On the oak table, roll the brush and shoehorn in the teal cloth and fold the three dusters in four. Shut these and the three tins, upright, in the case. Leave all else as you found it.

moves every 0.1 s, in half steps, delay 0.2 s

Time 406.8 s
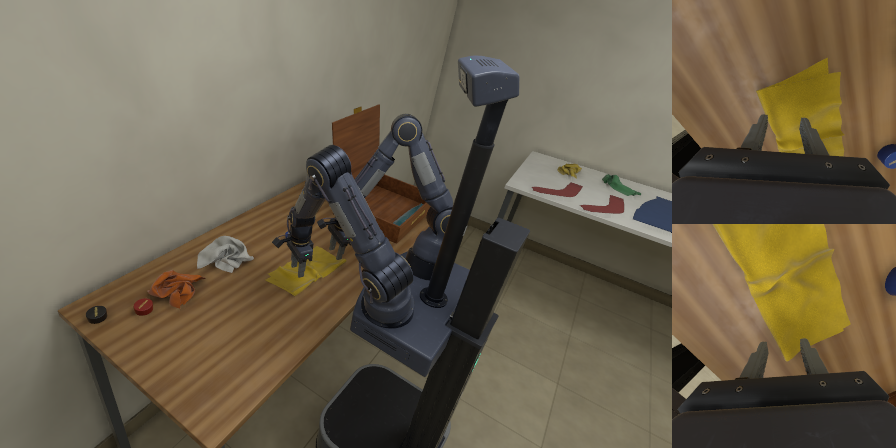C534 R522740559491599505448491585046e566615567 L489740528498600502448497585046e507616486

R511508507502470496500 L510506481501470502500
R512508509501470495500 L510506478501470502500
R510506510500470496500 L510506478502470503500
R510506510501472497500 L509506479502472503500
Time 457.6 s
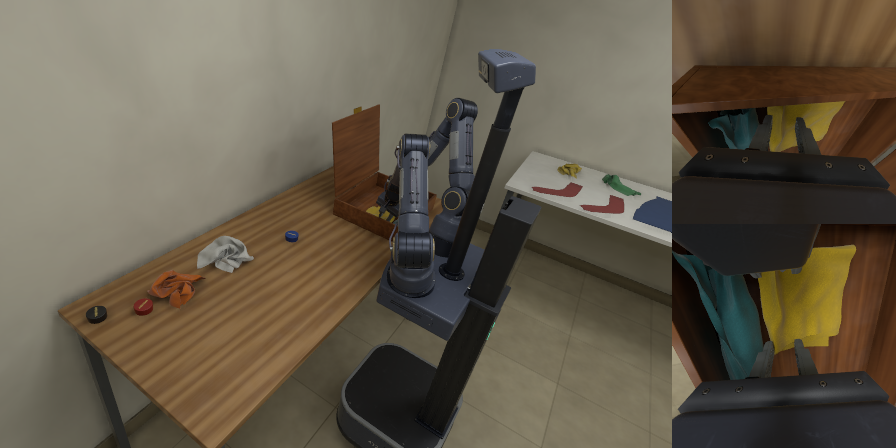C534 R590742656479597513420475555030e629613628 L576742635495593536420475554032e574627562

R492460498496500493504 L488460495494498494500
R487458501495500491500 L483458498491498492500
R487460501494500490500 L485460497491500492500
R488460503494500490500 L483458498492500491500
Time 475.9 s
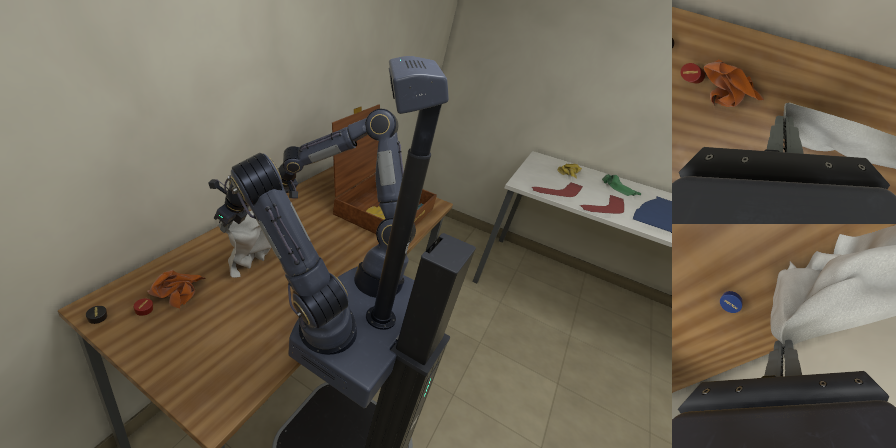C534 R458701577465590525423488438003e546610557 L426703530464590524545494589002e468611451

R524450490516480504500 L522452490501510513500
R523450489514480504500 L519454489500510512500
R520454491513482502500 L517456490502508511500
R518458492511486503500 L516460488502506511500
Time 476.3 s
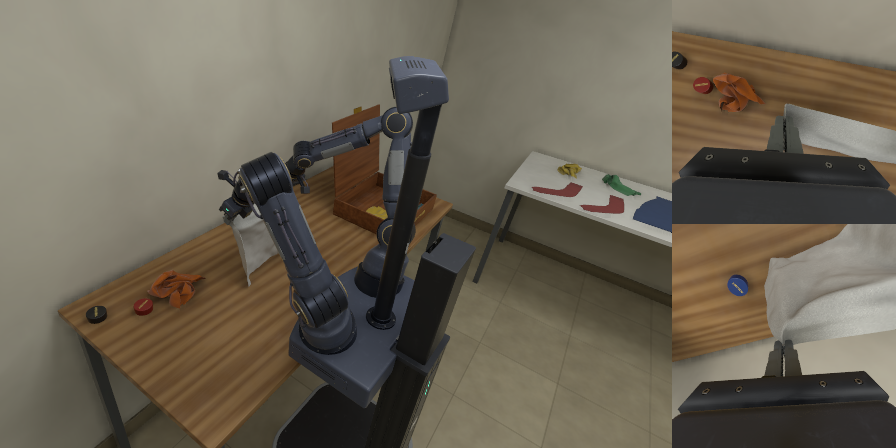C534 R463691575459586530433494426003e557606553 L430693528458586528552497586002e474606444

R515468494510488501500 L513468490502504508500
R511474496507492500500 L509476492500504504500
R508486498504496500500 L504486495
hold
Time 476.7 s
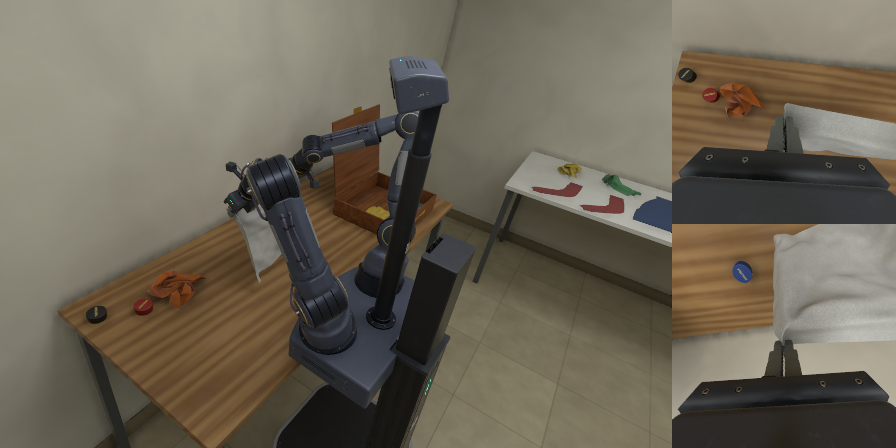C534 R466682573454583532442499419003e567604550 L434684526453582532556499583002e479604437

hold
R503498501500500500500
hold
hold
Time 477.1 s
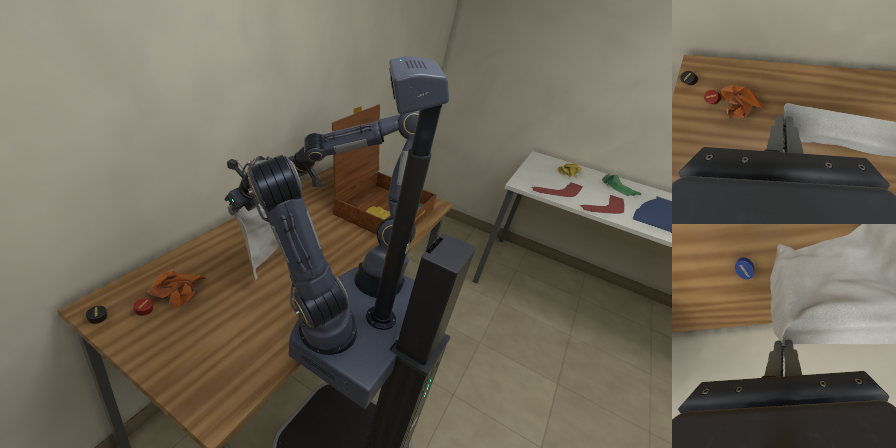C534 R467681573453582533443500418003e567604550 L434683526453582532557500582002e479604437

R502500499
hold
hold
hold
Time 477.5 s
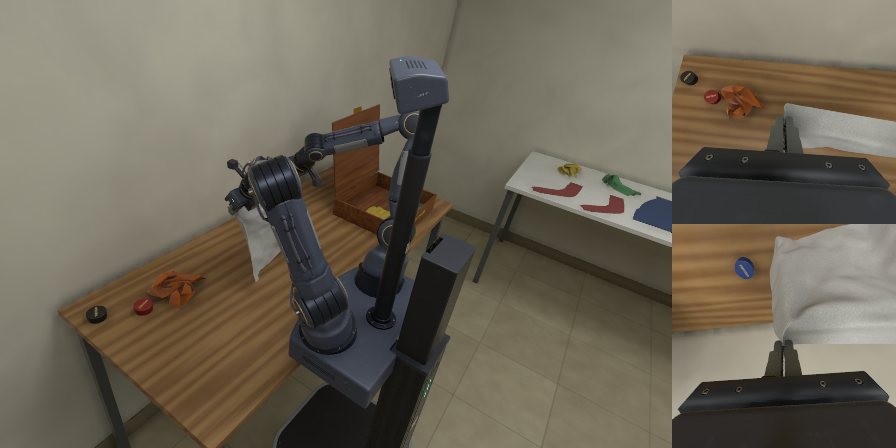C534 R467681573453582532443500418003e567604550 L434683526453582532557500582002e479604437

hold
hold
hold
hold
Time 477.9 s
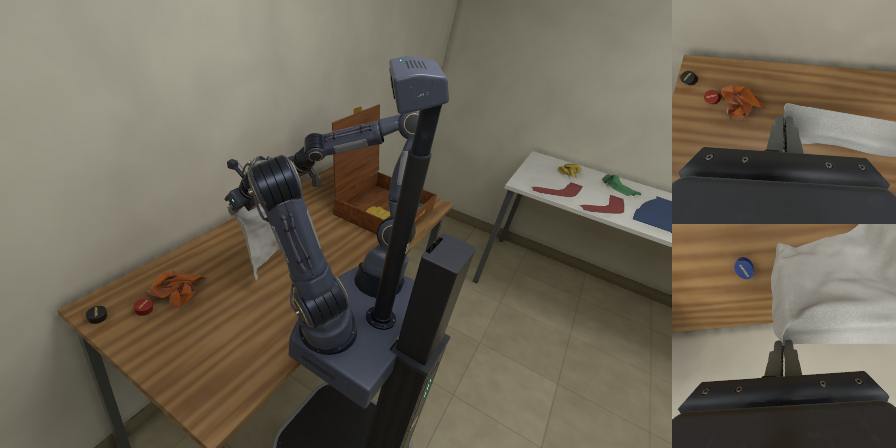C534 R467681573453582532443500418003e567604550 L434683526453582532557500582002e479604437

hold
hold
hold
hold
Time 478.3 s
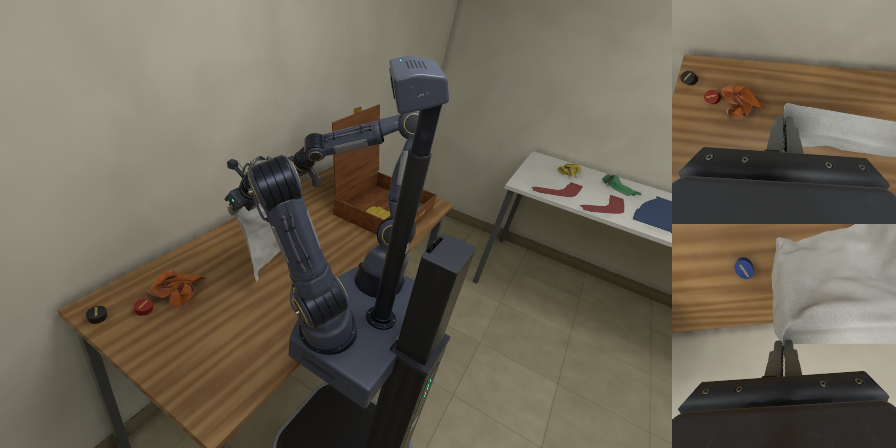C534 R467681573453582532443500418003e567604550 L434683526453582532557500582002e479604437

hold
hold
hold
hold
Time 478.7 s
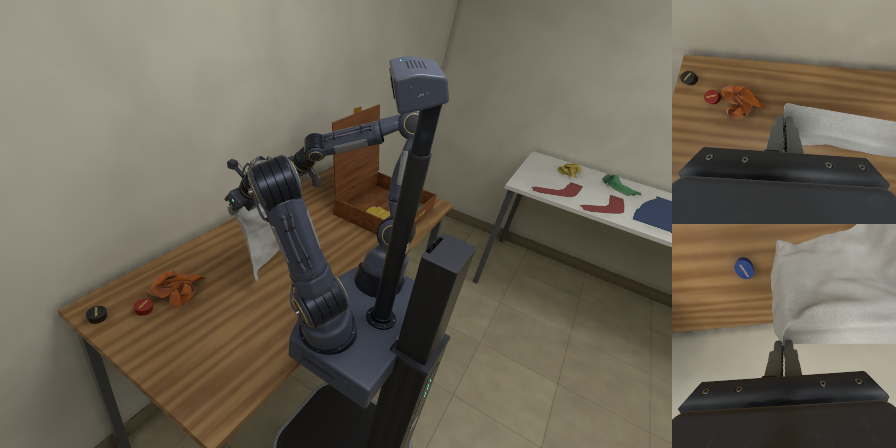C534 R467681573453582532443500418003e567604550 L434683526453582532557500582002e479604437

hold
B498494500
B493483500
B488471500
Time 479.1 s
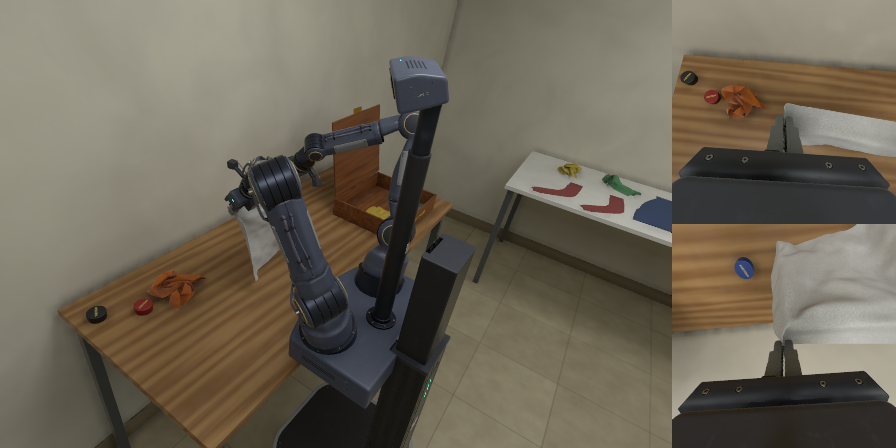C534 R467681573453582532443500418003e568604550 L434683526453582532557500582002e480604437

B484460499
B481450499
B479445499
B478443499
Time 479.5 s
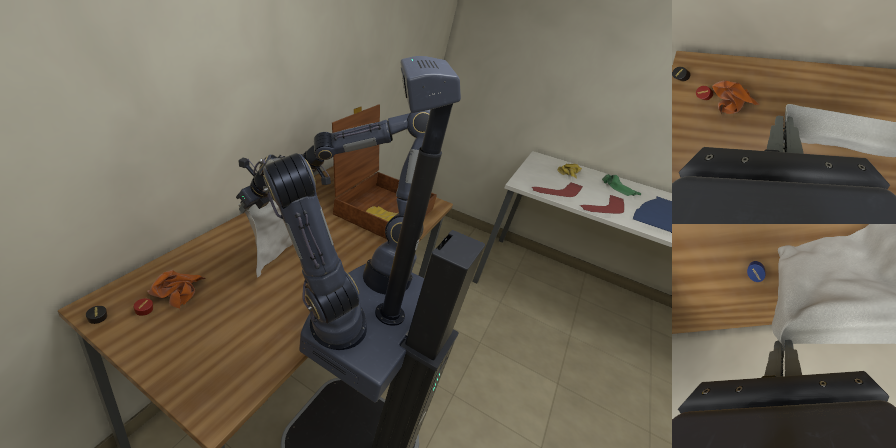C534 R477681579453582533443500418003e578604557 L444683532453582533557500582002e489604443

B478443499
B479448499
B482454499
B486464499
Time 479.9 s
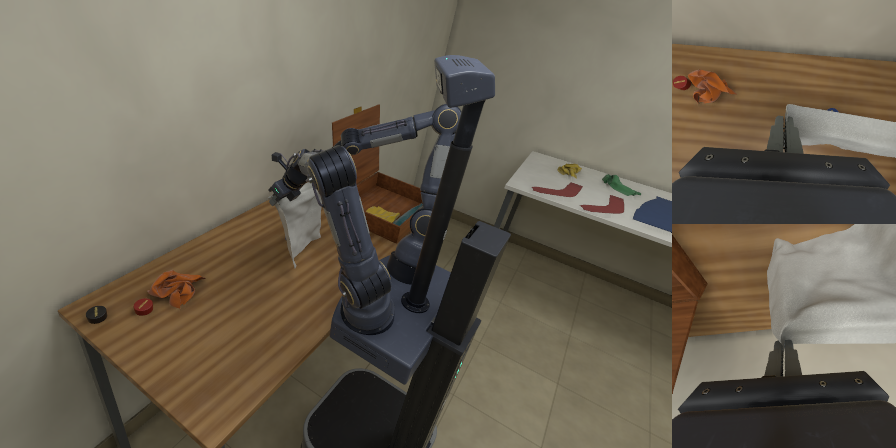C534 R499681595453582532443500418003e599604571 L466683548453582532557500582002e510604458

B490475500
B495487500
hold
hold
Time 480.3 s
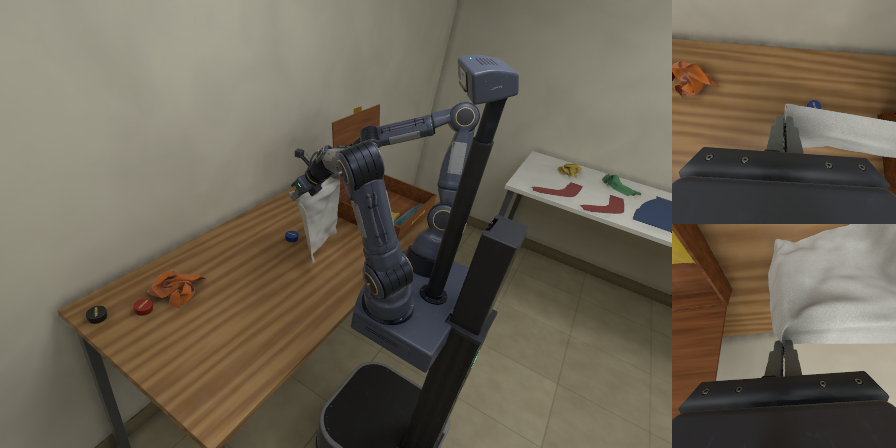C534 R513681605453582532443499418003e613604581 L480683558453582532557500582002e524604468

hold
hold
hold
hold
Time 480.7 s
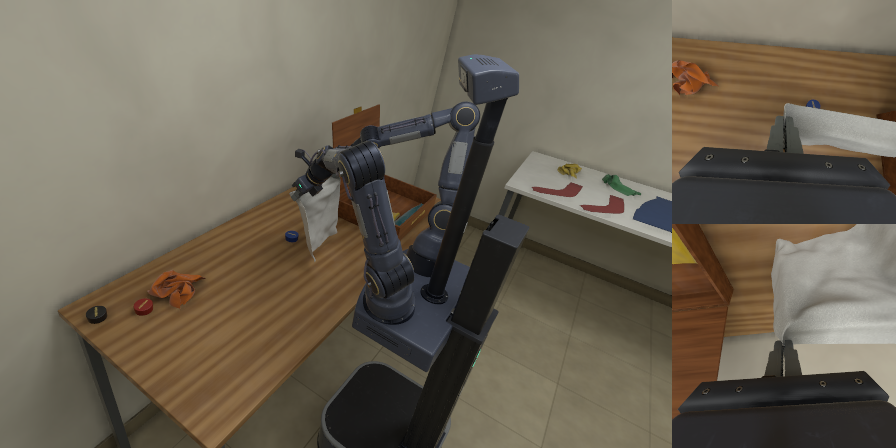C534 R513681605453582533443500418003e614604581 L480683558454582533557500582002e525604469

hold
R502498499 L502498499
hold
hold
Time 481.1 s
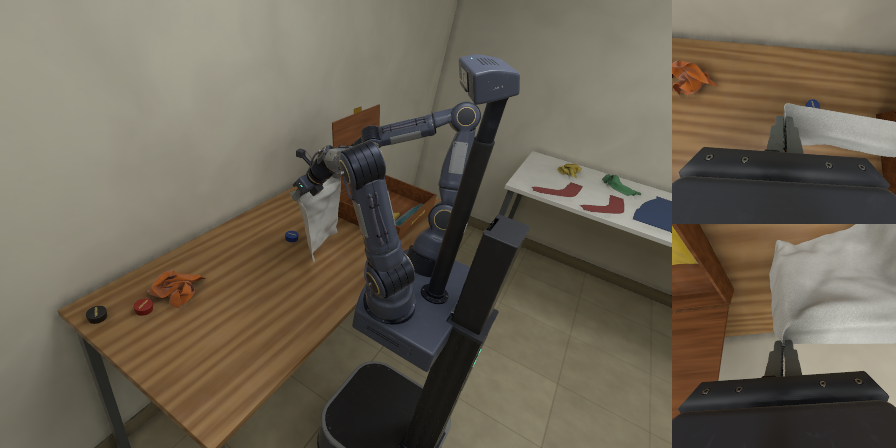C534 R514681605453582533442500418003e614604581 L481683558454582533557500582002e525604469

L501500497
hold
hold
hold
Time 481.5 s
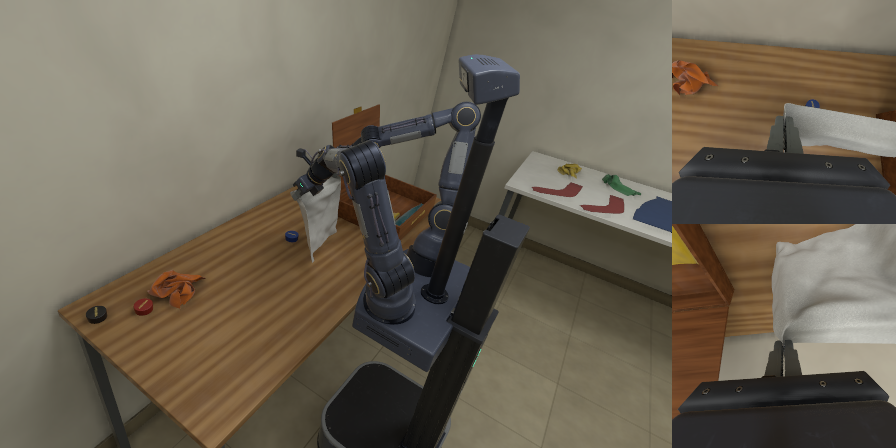C534 R514681605453582533442500418003e614604581 L481683558453582532557500582002e525604469

hold
L501498497
R501500497
R497500495501496506500 L496498493506504503500
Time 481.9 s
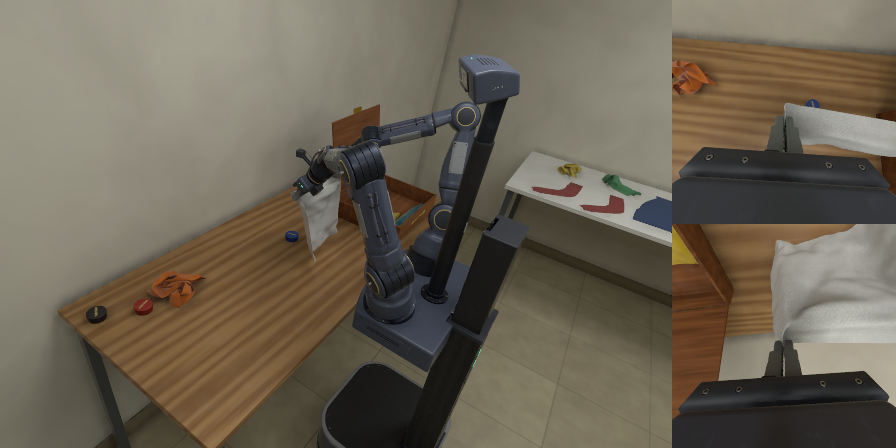C534 R514681605453582533442500418003e614604581 L481683558453582532557500582002e525604469

R495498491501492513500 L492498491512508505500
R493498488501488518500 L490498487517512509500
R487498486501486522500 L488498484519514510500
R485500486501484525500 L485498483522514510500
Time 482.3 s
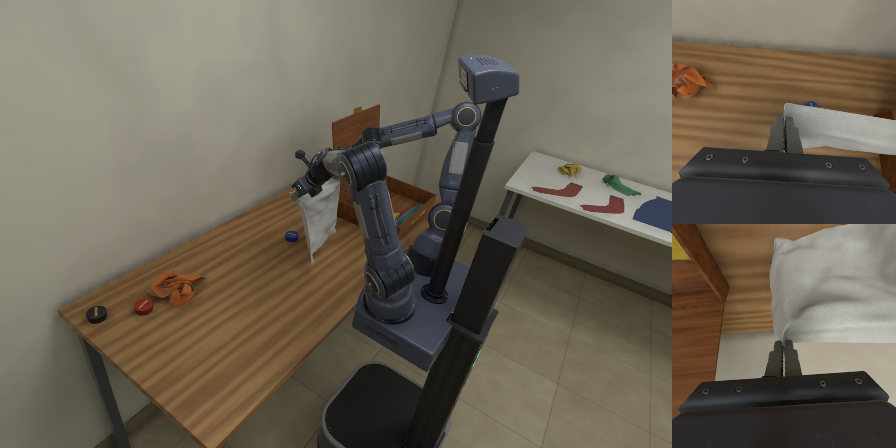C534 R513681604449580531445497417003e615604581 L480683557453580537560497580002e526604466

R486498485501484525500 L486498485525514511500
R487498486502484524500 L487496486523514512500
R487498486502484524500 L487496486522514510500
R491496492502488520500 L491496489516510507500
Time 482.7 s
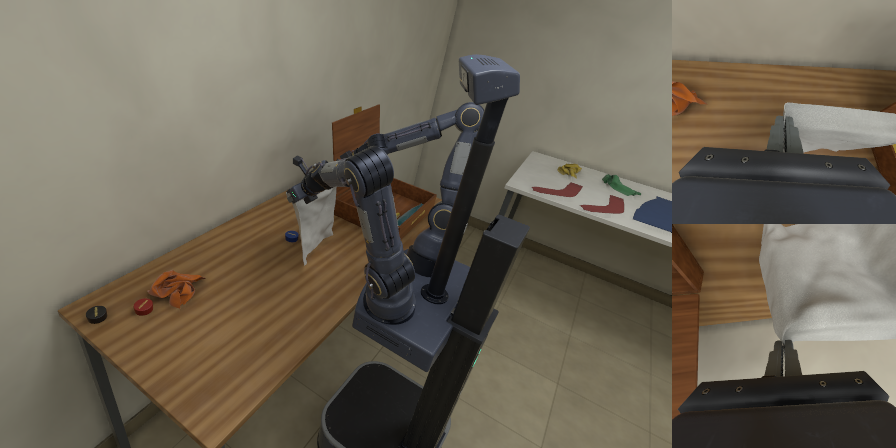C534 R509681601433570526455490411003e618604580 L477683554452569554568490573002e529603459

R496496493501492513500 L495498491510508506500
R498502492500494507500 L499500494507506505500
R498506492500494507500e497502511 L499502494506506503500
R499502494500494507500e503508526 L496500493508504502500e481506483
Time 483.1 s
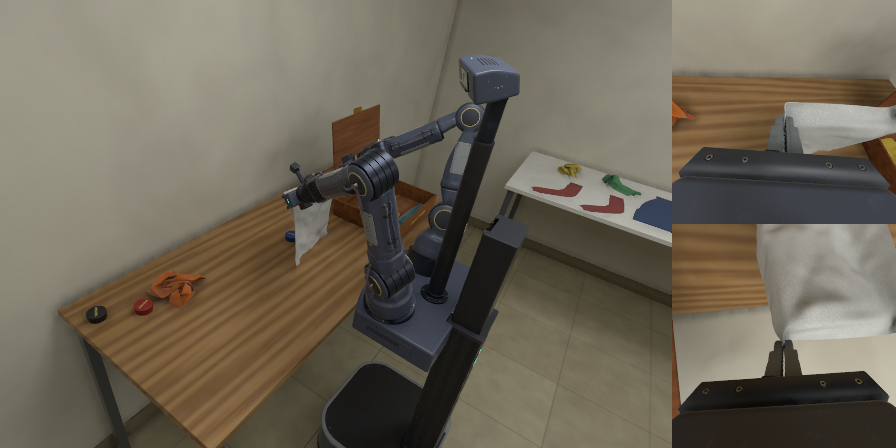C534 R507680599422559520465485407003e618603580 L474682552454559566575486565002e530603456

R499498494502494511500e506504518 L497498495509506504500e475510477
R497496495502494511500e506512538 L496498493510506506500e473510477
R495498491501492513500 L498500492510508506500e471514473
R496496498501492513500e510520550 L501500497512508505500e459522466
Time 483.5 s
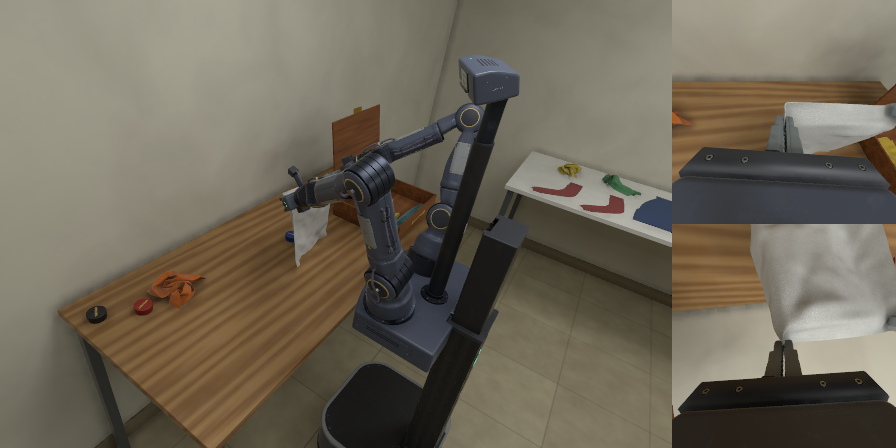C534 R506681599419556517469484406003e619605582 L474683551455555570577484562002e528605452

R494494494500492516500 L497500495512508505500
R492494491500490516500 L493496492513508506500
R491498489501488518500 L492494491516510507500
R490498487501484518500 L491494489517514506500
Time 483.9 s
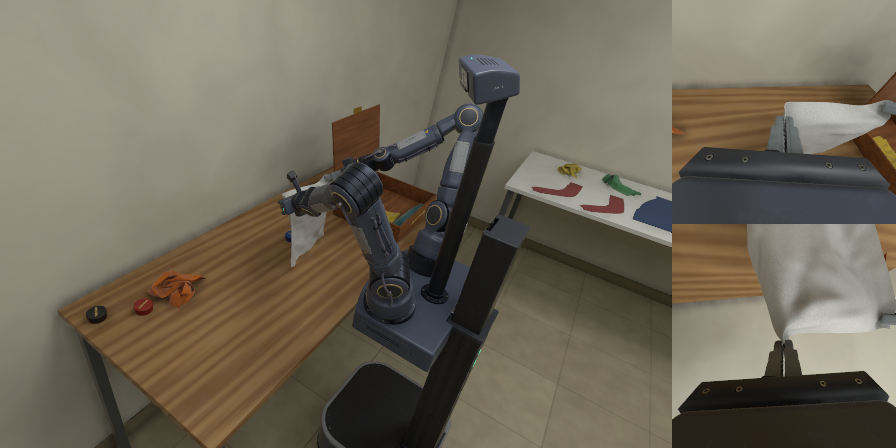C534 R505681597413548513476482405003e621609592 L473683550457549576581482557002e521610446

R490496487498480517500 L490494487518520503500
R491496489495476515500 L490496487517524502500
R491498489494474513500 L493498488514526501500
R491500489494474513500 L494500490513526499500
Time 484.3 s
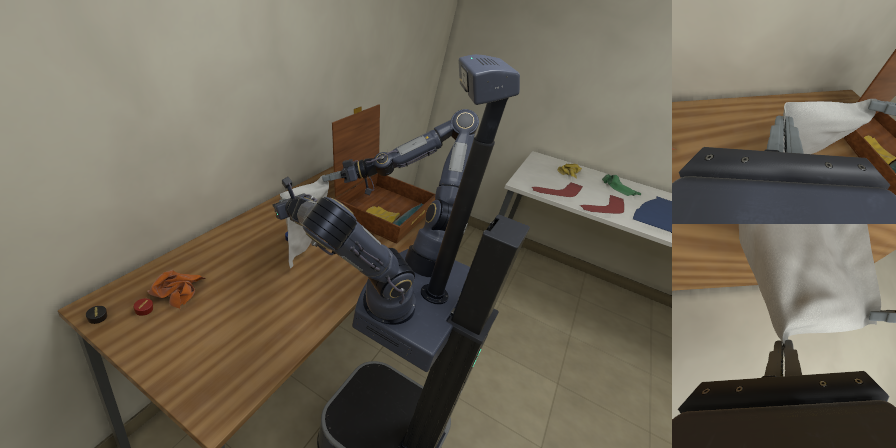C534 R502680595407536501491479403003e626626612 L470682548466536587587479543002e505631426

R491500489494472513500 L491500489512526497500
R491500489494472510500 L490500490512528497500
R491500489494472510500 L492500491511528498500e481546488
R491500489494472510500 L492502491511526498500e482534497
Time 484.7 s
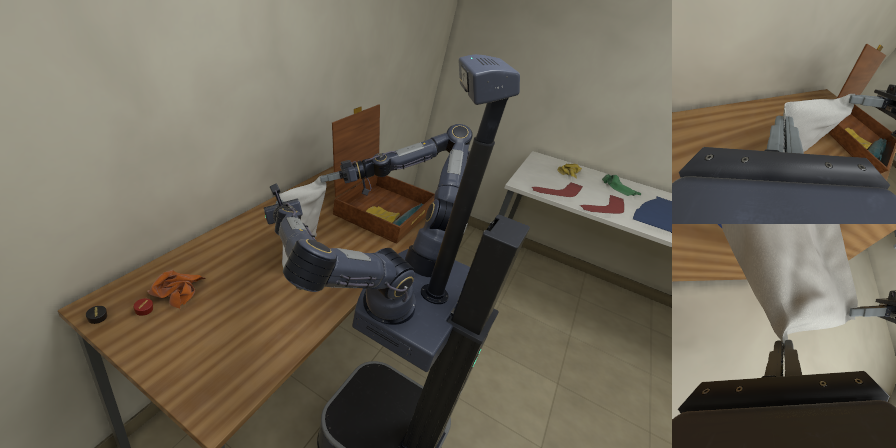C534 R500681593406529484509475404003e628640623 L469682546481529594593475526002e500643419

R491500492494474510500 L491500492512526500500e481526504
R492500493494474510500e483540519 L491500492513526499500e478522510
R493500492493476508500e479528512 L492500493511524498500e480514514
R496498493495480507500e480518509 L494500494508520498500e482508517
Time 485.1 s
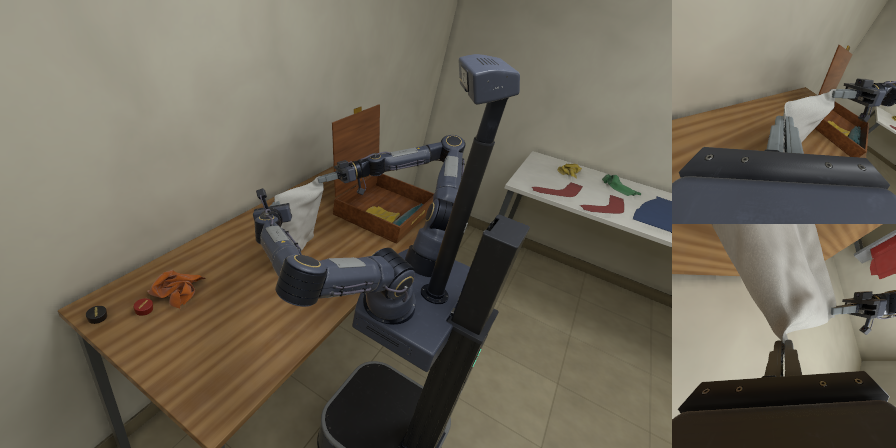C534 R498681591409521464530473409003e626653629 L466683544501521598596473505002e496651417

R497500495497484506500e482512506 L494500494506516499500e484506516
R498500497499488505500 L498498497504510500500e488506511
L501498497503506501500
hold
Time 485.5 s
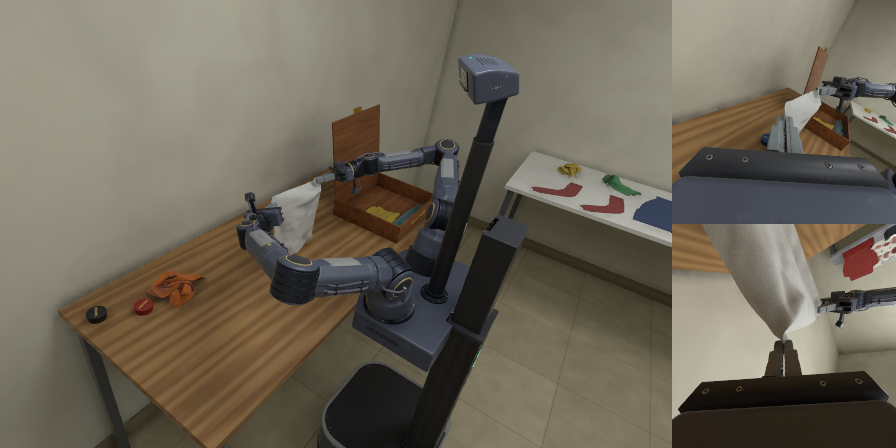C534 R496681590415514450545472415003e622657631 L464683543516515598595472489002e493654420

R504498500
hold
hold
hold
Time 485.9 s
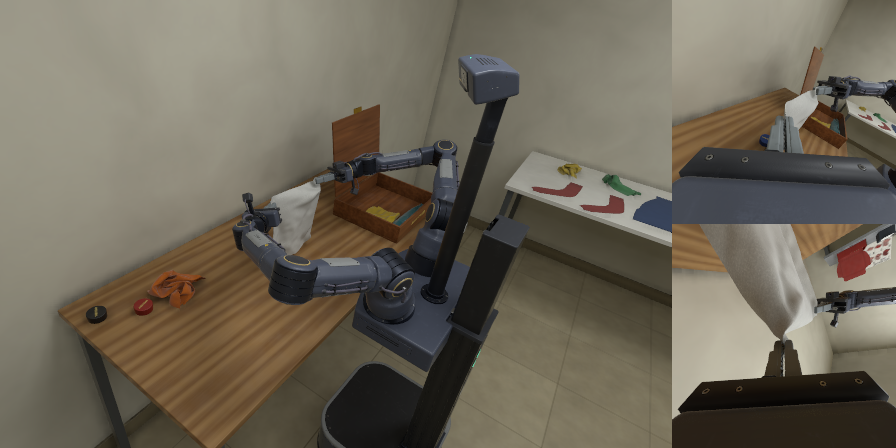C534 R496681590416513448548472417003e622658632 L464683543518513597595472486002e492654421

hold
hold
hold
hold
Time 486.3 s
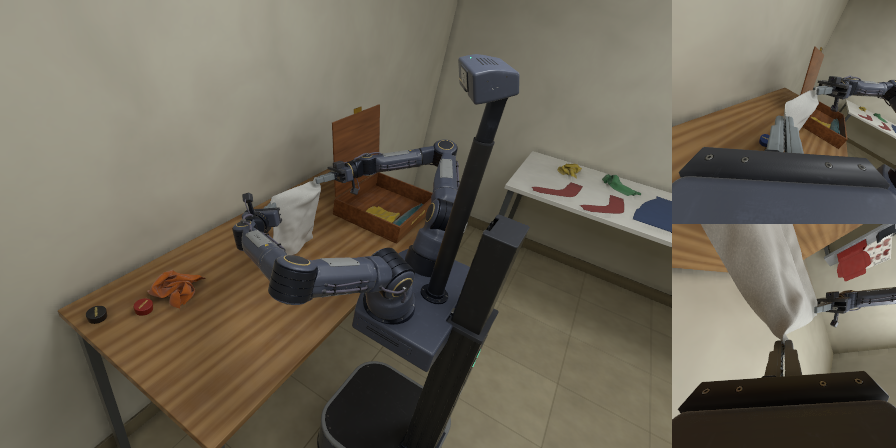C534 R496681590416513448548472416003e622658632 L464683543518513597595472486002e492654421

hold
hold
hold
hold
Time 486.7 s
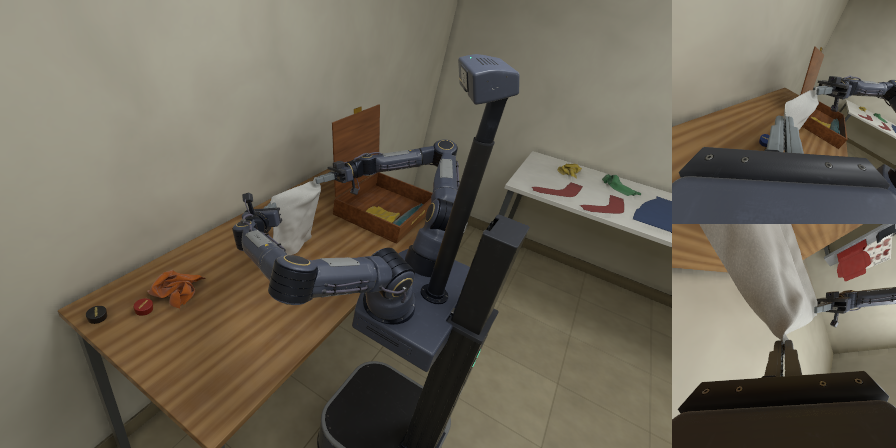C534 R496681590416513448547472416003e622658632 L464683543518513597595472486002e492654421

hold
hold
hold
hold
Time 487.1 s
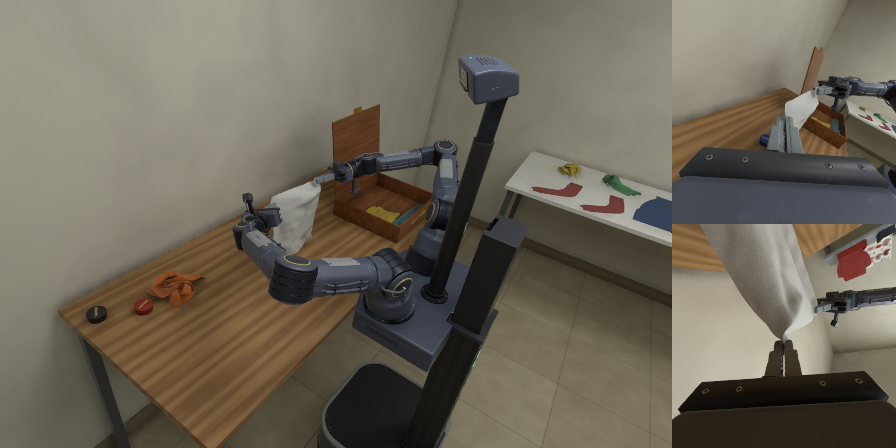C534 R496681590416513448547472416003e622658632 L464683543518513597595472486002e492654421

hold
R505504497 L505506497e499496503
R510512497e502500499 L509514495502500499500e501496502
R517518493499500498500e508496498 L516518491e504494500
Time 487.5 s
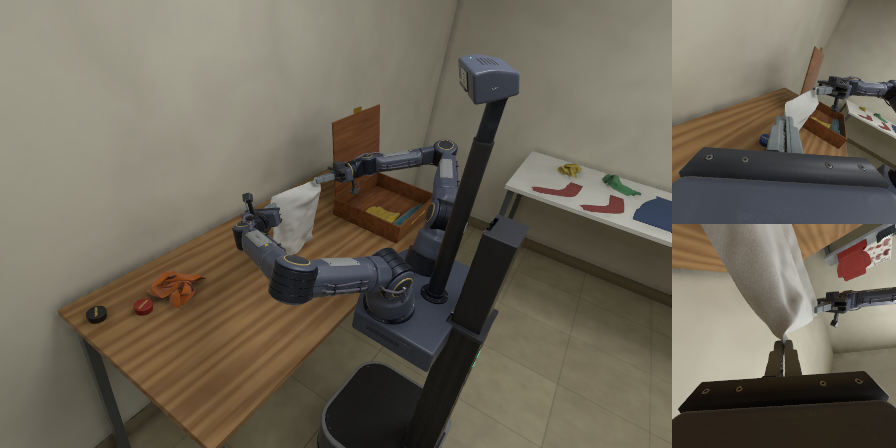C534 R496681590416513448547472416003e622658632 L464683543518513597595472486002e492654421

R522518490e511496498 L519520489500498500500e508488498
R524516486499502498500e514492496 L524516486497498499500e513480495
R527514482499504498500e515490494 L527514482496498498500e516476495
R528514481500504496500e518488492 L528512481496498498500e520472495
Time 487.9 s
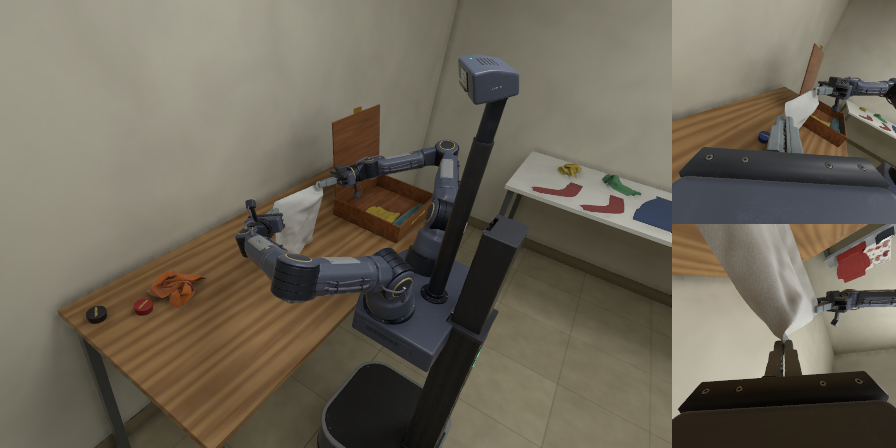C534 R499685588416514448547471416003e624658632 L467687541517513598595472487002e493652420

R528512481500502496500e517488493 L528512481499498498500e518480492
R528514481498502497500e517488493 L529514483498496497500e518488487
R527516482497504495500e516496495 L527516482495496496500e517494485
R525516483499504494500e515506498 L523516484495496496500
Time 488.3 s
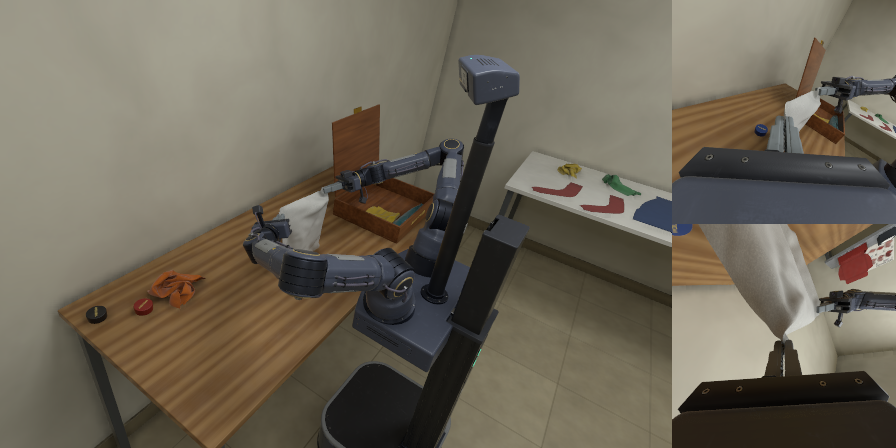C534 R505688585415516450544470415003e627655630 L472690537515515598595470490002e497647419

R524518486498504492500e516508500 L523518484495496496500
R523522484498504492500e513506499 L524520486494496494500
R523522484498504492500e513510499 L524522486493498495500
R523522484498504492500e514514501 L523524484493496495500
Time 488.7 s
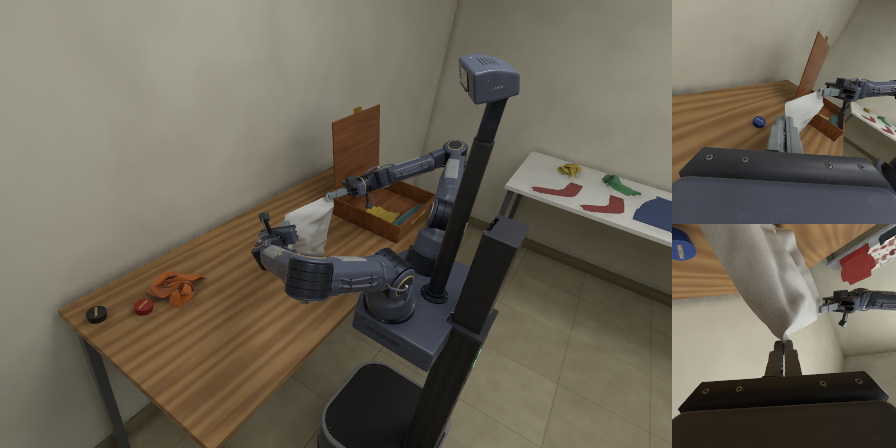C534 R510692581414519453539466415003e631656630 L477694534512518598594466494002e501647415

R522522487496504493500e512512500 L521522485494496494500
R521524485496504493500e513516502 L524522486494496494500
R521524485498504492500 L521524485494496494500
R523524484498504492500 L523522484494496494500
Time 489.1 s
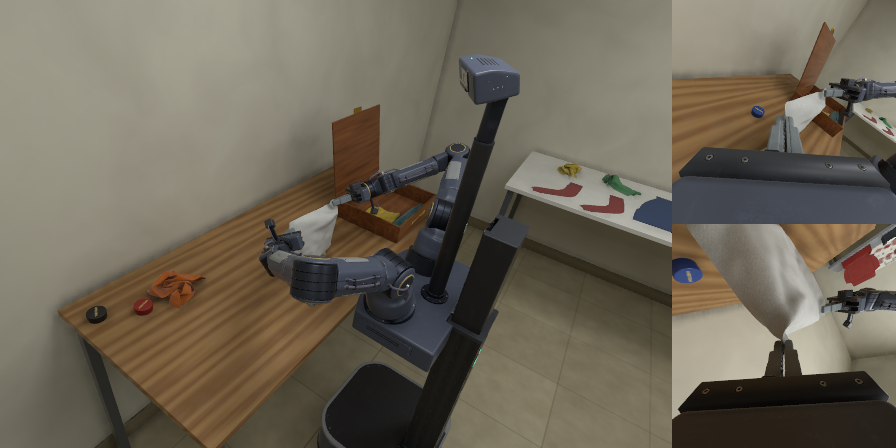C534 R514697578413522455535462414003e635659630 L482700531511522597593462499002e504646413

R523524484498502492500 L521522485494496494500
R524524486498504492500 L522524487493496495500
R522524487498504492500 L522524487493496495500
R521524485498504492500 L523524484493496495500
